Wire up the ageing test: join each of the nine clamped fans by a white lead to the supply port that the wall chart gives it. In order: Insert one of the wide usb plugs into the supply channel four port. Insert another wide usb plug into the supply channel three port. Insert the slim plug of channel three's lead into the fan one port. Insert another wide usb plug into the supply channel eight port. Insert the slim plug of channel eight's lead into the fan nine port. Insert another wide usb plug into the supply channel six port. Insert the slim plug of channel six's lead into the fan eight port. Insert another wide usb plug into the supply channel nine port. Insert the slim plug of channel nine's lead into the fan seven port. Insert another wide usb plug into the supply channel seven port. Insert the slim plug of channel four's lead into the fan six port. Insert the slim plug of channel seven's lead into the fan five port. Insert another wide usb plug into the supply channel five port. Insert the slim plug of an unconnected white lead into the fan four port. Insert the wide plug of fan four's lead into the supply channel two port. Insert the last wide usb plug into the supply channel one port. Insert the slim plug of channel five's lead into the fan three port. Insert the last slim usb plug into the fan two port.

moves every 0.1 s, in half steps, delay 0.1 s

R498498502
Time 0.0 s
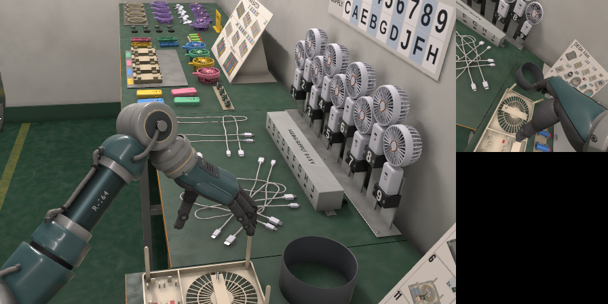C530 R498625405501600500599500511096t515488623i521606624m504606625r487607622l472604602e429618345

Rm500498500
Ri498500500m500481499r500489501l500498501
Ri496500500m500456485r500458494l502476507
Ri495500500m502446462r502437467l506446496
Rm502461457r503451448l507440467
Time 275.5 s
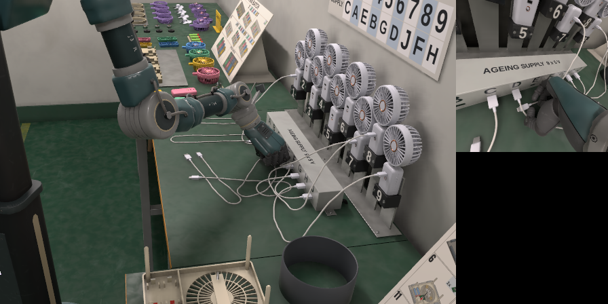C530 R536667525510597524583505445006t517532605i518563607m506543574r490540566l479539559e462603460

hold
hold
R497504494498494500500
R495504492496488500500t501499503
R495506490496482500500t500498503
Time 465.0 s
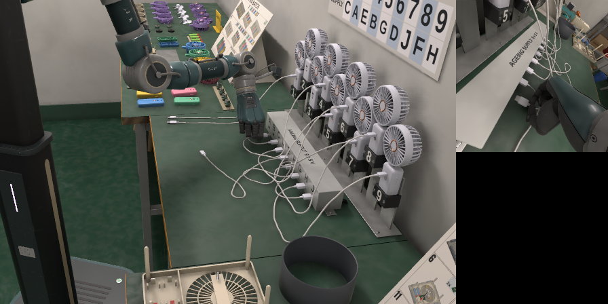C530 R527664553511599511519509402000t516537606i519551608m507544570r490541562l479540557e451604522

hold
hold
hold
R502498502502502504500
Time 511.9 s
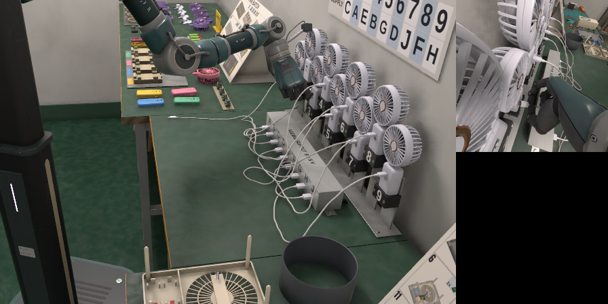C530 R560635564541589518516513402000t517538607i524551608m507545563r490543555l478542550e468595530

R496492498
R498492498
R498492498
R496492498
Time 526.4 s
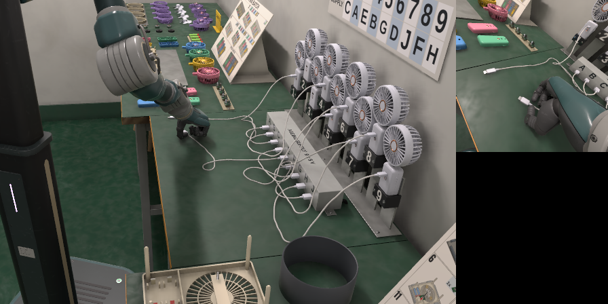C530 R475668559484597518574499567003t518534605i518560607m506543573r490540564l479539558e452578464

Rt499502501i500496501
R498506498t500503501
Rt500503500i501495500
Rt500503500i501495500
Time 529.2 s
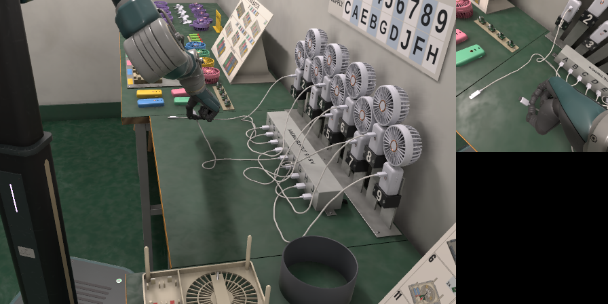C530 R481654559469594512587523544000t517538607i520551608m507545563r490543557l478541551e466571465

R558480499491576531500t503515491i503487490
R558478497498578520500t503517489i503485488e485530517
R558478497501580510500i504484488e475534514
R556478497504580496500t504518488m500500501e461540513
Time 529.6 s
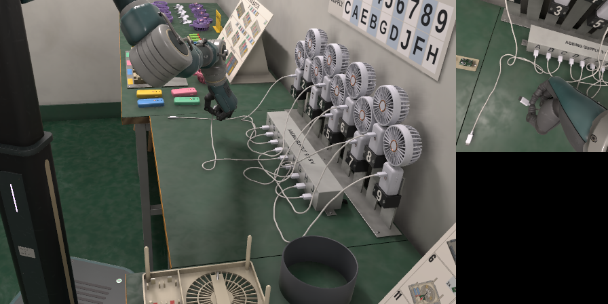C530 R494650559457586528588547492000t517538607i519551608m507545563r489543556l478542551e467575470

R554478499506576482500t504519488i504483487r500500501l501500501e450548518
R548480500505572466500t504519487i504483486l501499501e446554526
R544480502500568456500t504520487m500499501e448558540
R554476505494566453500t504520486i505482485e469558562
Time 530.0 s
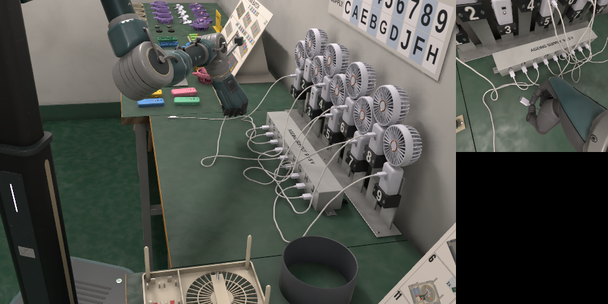C530 R508645559495587549572537442000t517538607i519551608m507545563r489543557l478541552e457585474

R569472510491564459500e495552582
R585468511492556473500t504521485i505481484e523538588
R591464512495546486500e541520586
R592464510498540496500e549508580
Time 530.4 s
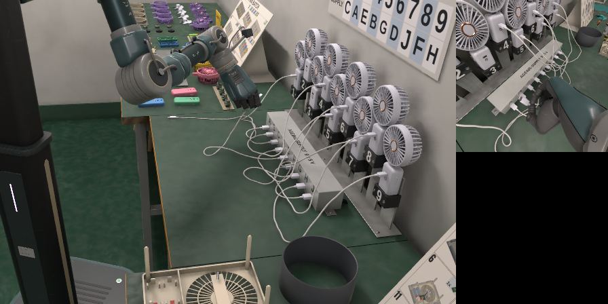C530 R526638560535586538547519414000t517538607i519551608m507544564r489543557l478541552e455595489

R588468509500534502500t504518489i504484488m500501498r500501499l500501499e554498579
R580476507499530512500t503513492i503488491r500501498e558488577
R568488506496524520500t503512493i503488492e560480573
R542506504494512528500
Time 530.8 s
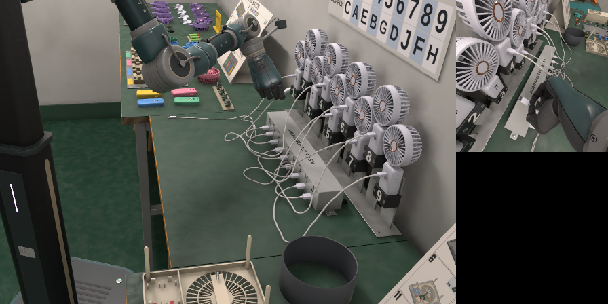C530 R544633561539588527523520405000t517538607i519551608m507545562r490543556l478542551e466595506

R516516501493502530500
R500510498496498520500
R496502498
hold
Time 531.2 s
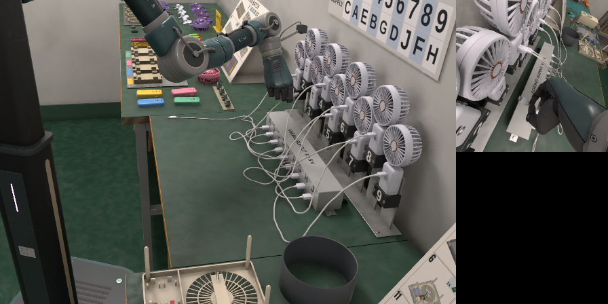C530 R548636562524594523517519403000t517538607i519551608m507545562r490543555l478542551e474592515

hold
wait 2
R496498498
hold
hold
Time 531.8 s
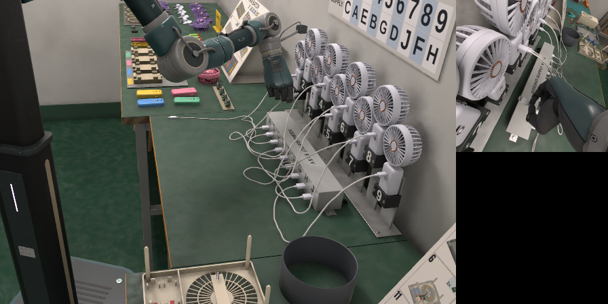C530 R548636562524594523517519403000t517538607i519551608m507545562r490543555l478542551e474592515

R498498498
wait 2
R510498499499500492500t502511494i502490493
R524500500495498484500t502510495i502491494
R536502501496496480500t502509495
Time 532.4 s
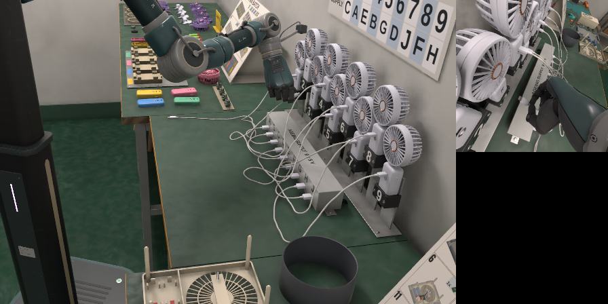C530 R550636562528593522518518403000t517538607i519551608m507545562r490543555l478542551e474592515

R540502503496498480500i502492494
R528500502t502508496i502492495
R514498501498500496500i502493495
R508496501500500498500
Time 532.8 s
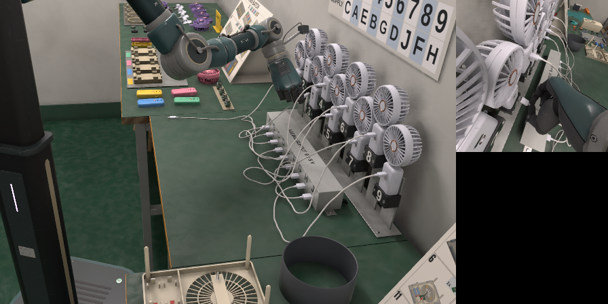C530 R557636562537591520521513403000t517538607i519551608m507545562r490543555l478542551e476591517

R504498500t502507496
R502498498
R502498498
R502498500
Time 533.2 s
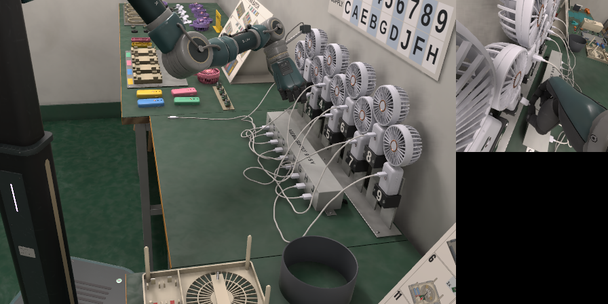C530 R559636563538590520521513403000t517538607i519551608m507545562r490543555l478542551e476590518

R502498500
R502496500i501493496
hold
R500494500
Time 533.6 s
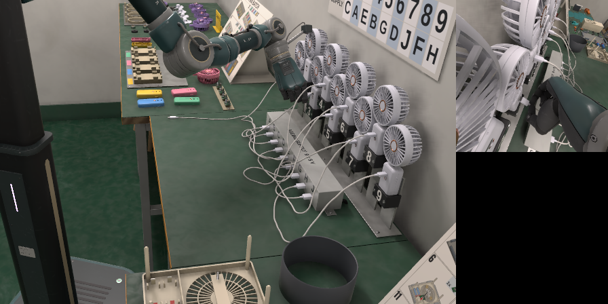C530 R560636563538590520521513403000t517538607i519551608m507545562r490543555l478542551e477590518

R500492500
R500490500
R498490500
R498490500
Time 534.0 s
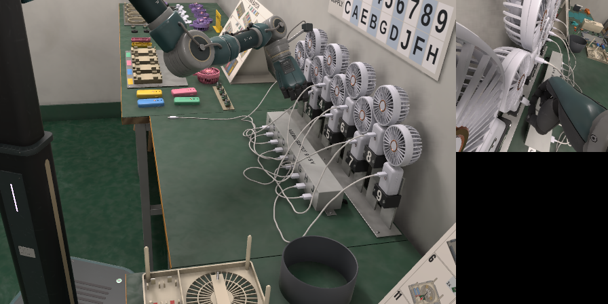C530 R560635563538590520521513403000t517538607i519551608m507545562r490543555l478542551e477590519

R500490498
R500490498
R500490498
R498492498
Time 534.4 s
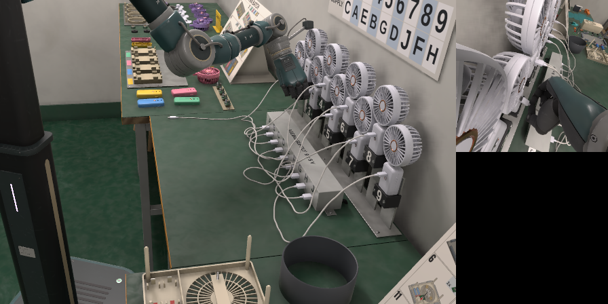C530 R560633563538590520521513403000t517538607i519551608m507545562r490543555l478542551e478589519

R496492498
R496494496
R497494494
R496494496
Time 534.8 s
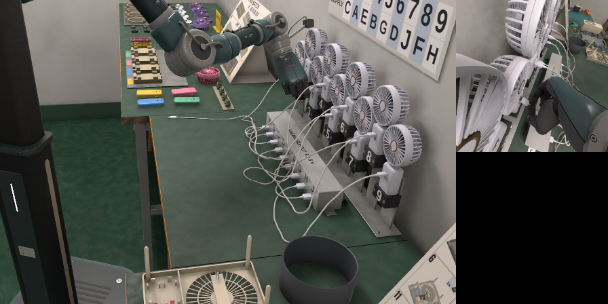C530 R561632563538590520521513403000t517538607i519551608m507545562r490543555l478542551e478589518

hold
hold
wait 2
R494498498
hold
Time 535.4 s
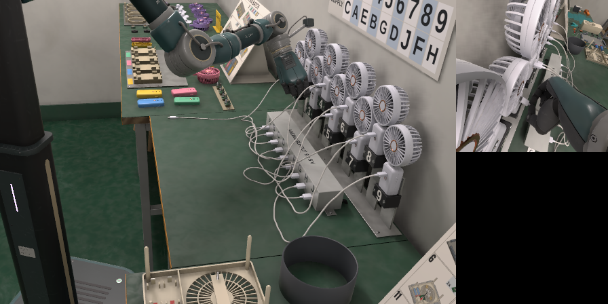C530 R560632562538590520521513403000t517538607i519551608m507545562r490543555l478542551e478589518

R492500497
R492500497
R488502497500502502500
R484504497502504504500e500500498
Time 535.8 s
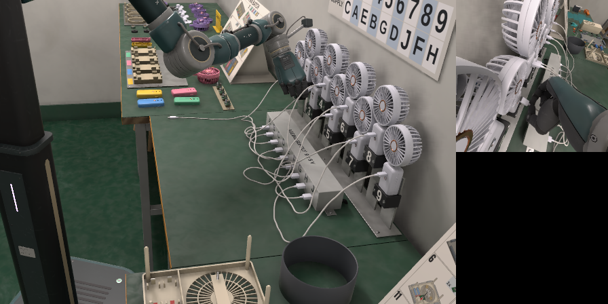C530 R559632562538590520521513403000t517538607i519551608m507545562r490543555l478542551e477589517

R480506496502504504500e498500498
R478506496502504504500e496504498
R476508496501506506500
R476508496501506506500
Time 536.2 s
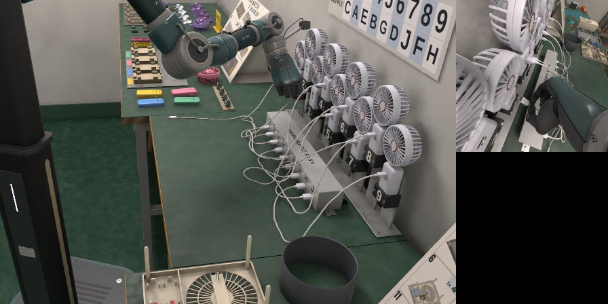C530 R555634562535591520517515403000t517538607i519551608m507545562r490543555l478542551e476590517

R476508496501506506500
R476508496502506504500
R478506496502506504500
R482504496502504504500
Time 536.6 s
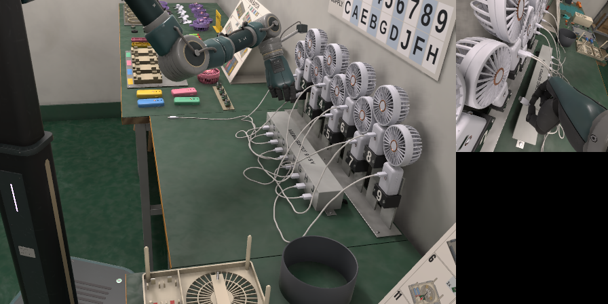C530 R551636561532593519512516402000t517538607i519551608m507545562r490543555l478542551e474592517

R486504499
hold
hold
hold
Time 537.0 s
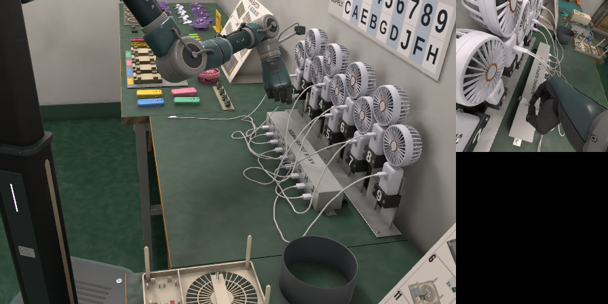C530 R549637561531593520511517402000t517538607i519551608m507545562r490543555l478542551e473593517

hold
R506498499502502498500
R514500501500502496500t502510495i502491494m500500501r500500501
R526502504501500492500t502512493i502489492
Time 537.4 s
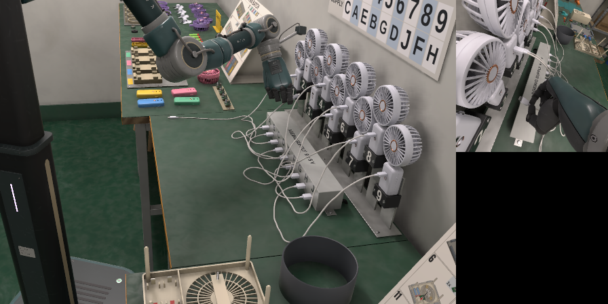C530 R550637561532593520510518402000t517538607i519551608m507545562r490543555l478542551e473593517

R532502507501500490500t502513493
R526502504501502490500
R518500502i502488492r500500499
R508500501500500496500
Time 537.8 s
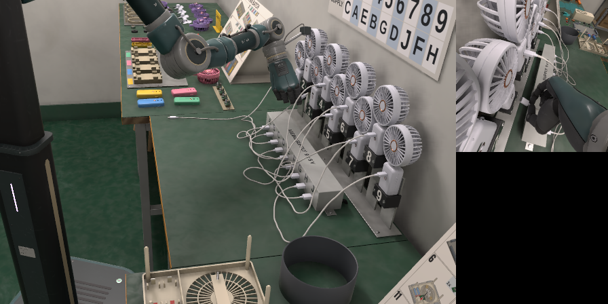C530 R556638563538591520510517402000t517538607i520551609m507545563r490543556l478542551e475592520

hold
hold
hold
R484498495
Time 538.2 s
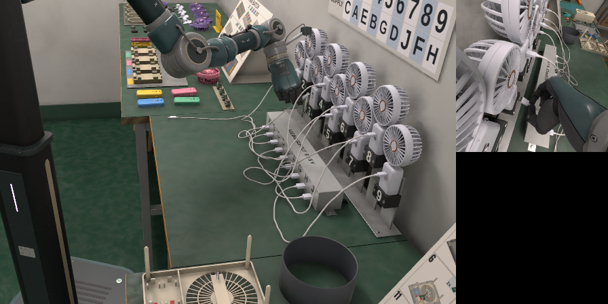C530 R557638563539590520511517402000t516538607i519551609m507545563r490543556l478542551e475591520

R470498493500498500500
R447502491498490500500e477512464
R424506492498480502500e467516445
R403514490496464502500e454518424
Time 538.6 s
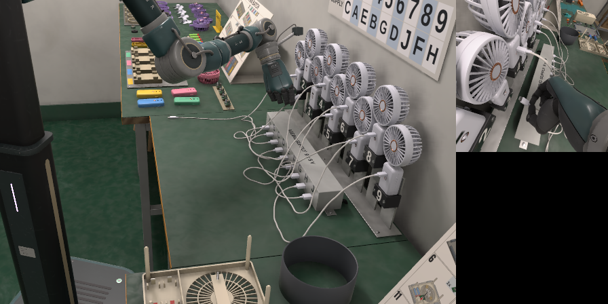C530 R549638562538590521516516403000t516538607i519551609m507545563r490543556l478542551e472593516

R390520491496450504500t503514491i503487490e447512409
R380524490496442504500t503516490i503485489e446500399
R376524492496436504500t504518488i504483487e453486396
R382524490501432510500m500500499e463472392
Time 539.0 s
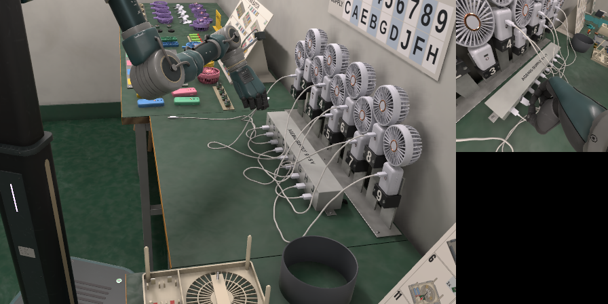C530 R525643560526592530550513414000t517539607i519551609m507545563r490543556l478542551e461596497

R394522491509432517500e477456396
R416518493514434527500t504521486i505481485
R438512495515438535500t504523483i505480482
R452508498511438537500t505525481i506478480
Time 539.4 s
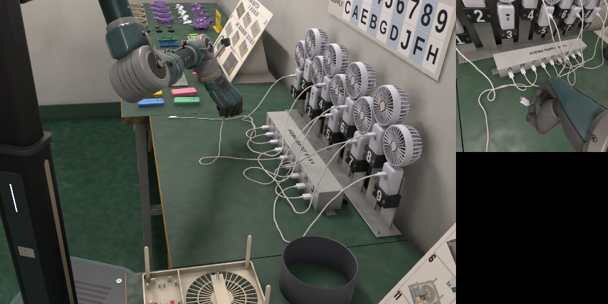C530 R503647559495591541582528449000t517539607i519551609m507545562r490543556l478542551e456587476

R452506500507434533500e557430465
R448506504501430516500e562434479
R446506503496426498500e551448490
R444506503496428478500t504523483i505479482e523466488
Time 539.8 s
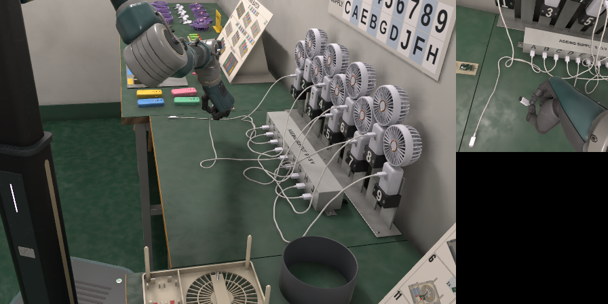C530 R491649558460586531590543494000t517539607i519551609m507545562r490543556l478542551e465574467

R444504501501432462500t504521485i505481484
R444508499510438455500t503517488i504484487
R450516498516444453500t503515490i503486489
R462540497517456463500t503518488i504484487
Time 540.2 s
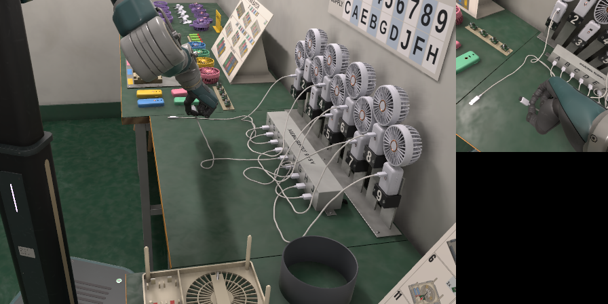C530 R479651558475595517590517540000t517539607i519551609m507545562r490543556l478542551e464569463

R476562498512472475500t504520486i505482485
R488562499507486489500t504522484i505480483
R496544502502496496500t505524482i506479481
R500522502t504523483i505479482
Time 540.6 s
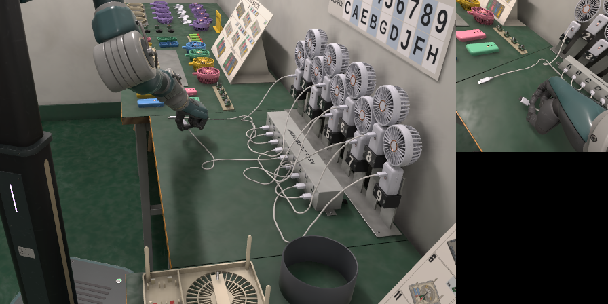C530 R475661557487597520582499557000t517539607i519551609m507545562r490543556l478542551e452575461

R500508502t504519487i505482486l500500499
Rt503515490i503486489m500501499r500501498
Rt503513492i503488491r500501499
hold
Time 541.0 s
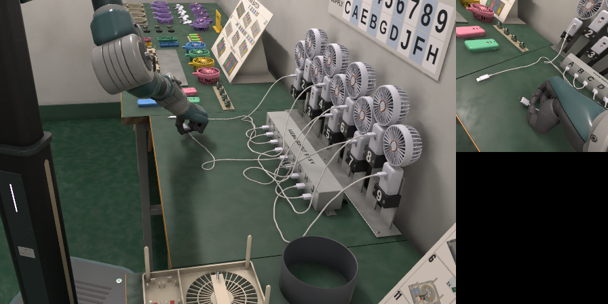C530 R476664558487597520583499557000t517539607i519551609m507545562r490543555l478542550e450577462

Rm500499501r500500501l501500501
R500498502
hold
R500500502
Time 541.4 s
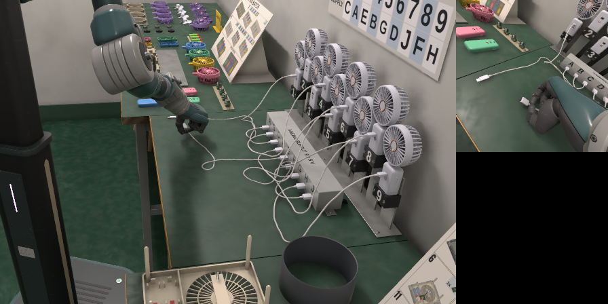C530 R476664558487597520583499556000t517539607i519551609m507545562r490544556l478542551e450577462

hold
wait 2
R500510502e508502505
R498518502
R498520502
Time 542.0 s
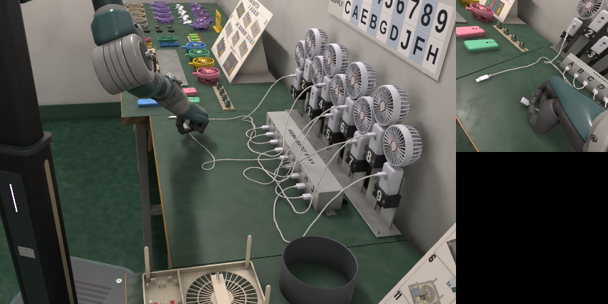C530 R476664558487597520583499556000t517539607i519551609m507545562r490544556l478542551e451577462

R498516502r500499500
Rt502508495i502493494m500500502r500498502l500499501
R498504500t501500499i500503498m500499504r500499503l501498505
Rt501494499i499510499m499499510r500497507l500499505
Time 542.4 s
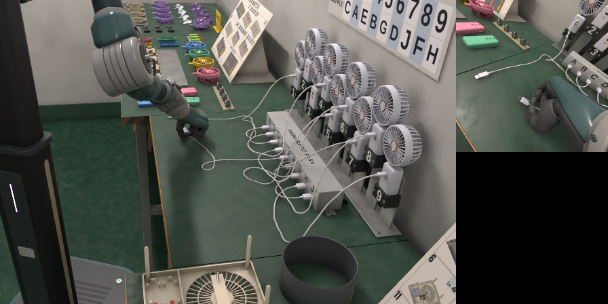C530 R476668558487597521583499556000t517538607i519551608m507545563r490543556l478542551e450579463

Rt501493500i499511500m499499506r500498508l501498507
Rt500492501i499508501m500500503
Rt500494501m500500502r500500502
Rr500500501
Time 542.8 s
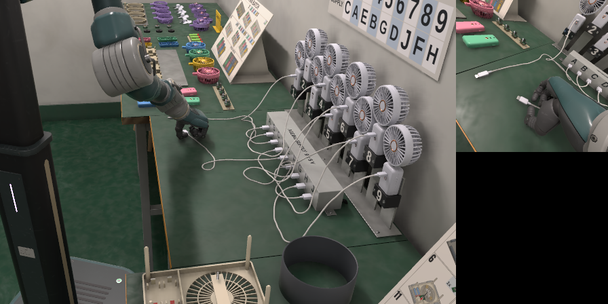C530 R476668558487597520583499556005t518533606i518562607m506544571r490540565l479539559e450579463

Rm500500502
Rt500501500i500498499m500500502
Rt500505499i501495498m500500499r500501498l500501498
Rm500500497r500500497l501500497
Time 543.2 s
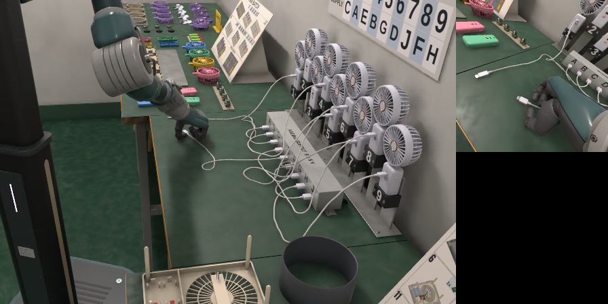C530 R476668558487597520583499556007t518531606i518562607m506543573r490540566l479539559e450579463

Rt500500501i500502501m500500501r500500501l500500501
Rl500500502
R498500506
R497500508t499498501
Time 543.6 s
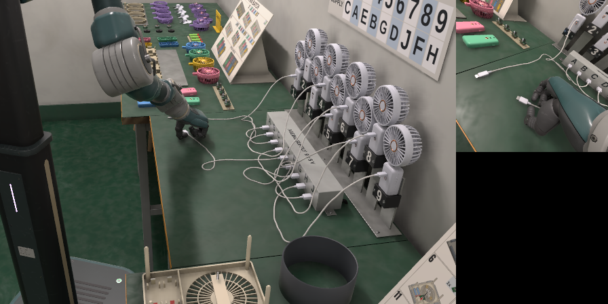C530 R476668558487597520583499556005t518533606i518562607m506543573r490540566l479539559e450579463

R498504506t499498501
R498506504
hold
hold
R498504504i499500500
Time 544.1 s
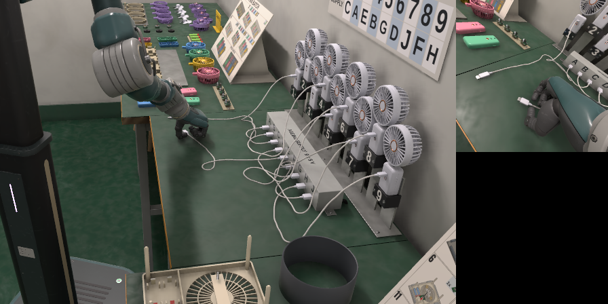C530 R476668559487597520583499556006t517532606i518562607m506543574r490540566l479539560e450579464

R496504504t500498502
R496506504t501498502
R496508504i500499501
Rt502498503
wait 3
R496506504
R494502503t502498503
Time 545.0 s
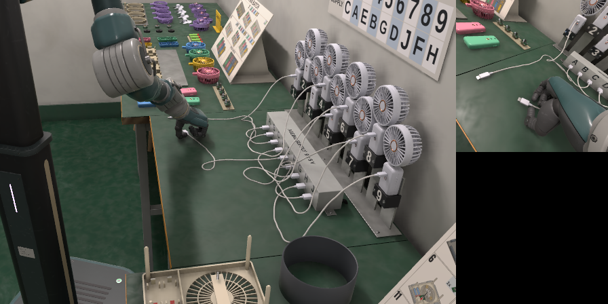C530 R476668559487597520583499556006t517532606i518562608m506543574r490540566l479539560e450580464

hold
Rt502498502
R498504502
R498506502i500500499
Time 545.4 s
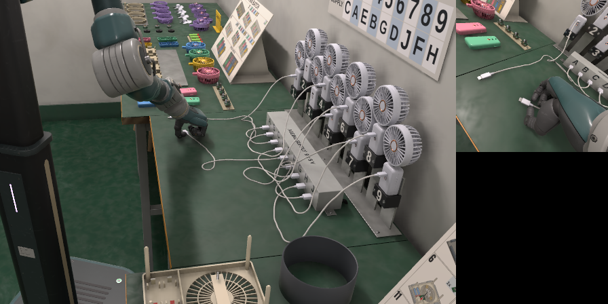C530 R475668559487597520583499556005t518532607i518562608m506543574r490540566l479539560e450580464

hold
R498506502
Rt500497501
hold
hold
R498502500t499497502
R500500500
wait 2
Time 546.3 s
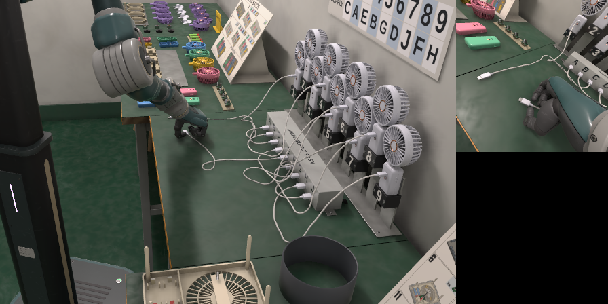C530 R475668559487597520583499556007t518531607i518562607m506543574r490540566l479539560e450580464

R498504498
R498506498t499501500i500498500
Rt499504500i500496501
R500506500t499504500i501495500
Rt499504500i501495500
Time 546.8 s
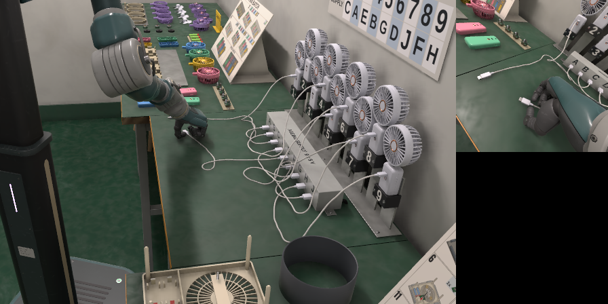C530 R475668559487597521583499556005t519532606i518560608m506543574r490540566l479539560e450580464

Ri500495500
Rt499503500i500495500
Ri500495500
Rt500502498i501496498
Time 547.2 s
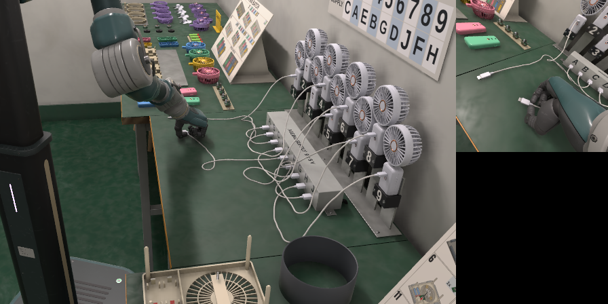C530 R475668559487597521583499556000t518536606i519555608m506543574r490540566l479539560e450580464

R498506500t501513493i503487492m500500498r500500497l500500498
Rt502521486i504481485m500500497l501500497
Rt502522486i504481485m500500497r500500497
R498496502i505481485m500500497r500500497l501501497
